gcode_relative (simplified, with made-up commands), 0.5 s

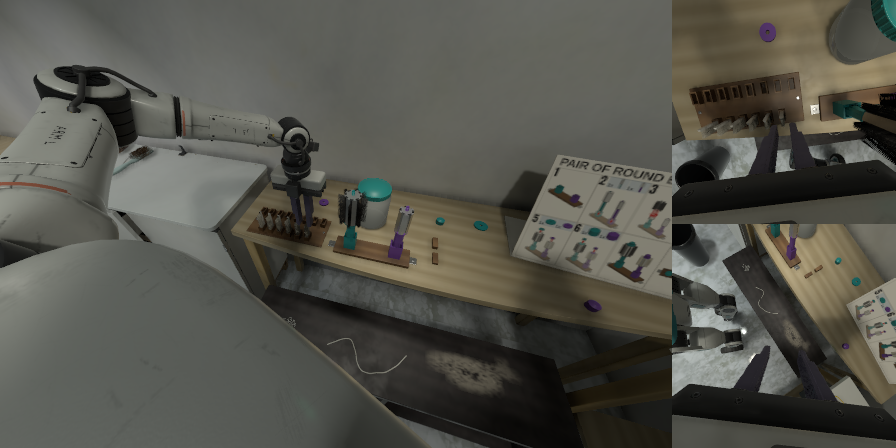R 443 -263 328, 9 28 -96, 95 -32 0, 51. L 457 418 96, 0 0 -100, 38 -93 0, 21. Base. Head 38 46. Camera 134 49 577, 55 43 -72, 61 -79 0

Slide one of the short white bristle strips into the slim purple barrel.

T2 G91 G1 X0.5 Y0.0 Z-32.1
